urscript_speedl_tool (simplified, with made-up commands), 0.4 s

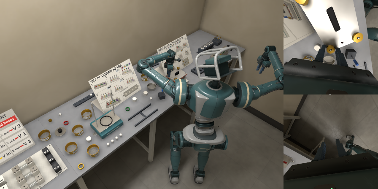R 1004 1072 1362, 0 100 0, 14 0 -99, 33. L 238 1130 1386, 0 100 0, 6 0 -100, 33. Base. Camera 2094, 0 71 71, 100 0 0

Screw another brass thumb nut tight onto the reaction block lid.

right: speedl(in_tool([0.000, 0.000, 0.000, 0.00, 0.00, 0.00]), a=5)
right: rq_move(178)
left: speedl(in_tool([0.000, 0.000, 0.000, -0.01, 0.00, -0.59]), a=5)
left: rq_move(215)
set_base([0.000, 0.000, 0.000])
